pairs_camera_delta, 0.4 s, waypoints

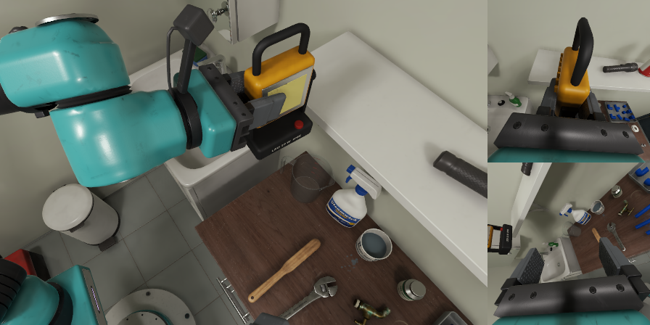R 46 237 343, 60 -33 73, 30 94 18, 94. L 25 -86 371, 84 -33 43, 51 76 -41, 34. Camera 922, -3 -47 -88

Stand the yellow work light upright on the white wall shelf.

R: position x=+0 y=+0 z=+0 | L: position x=+94 y=-66 z=+21 rotation rx=+0.5 ry=+0.2 rz=-0.7 grip=-34
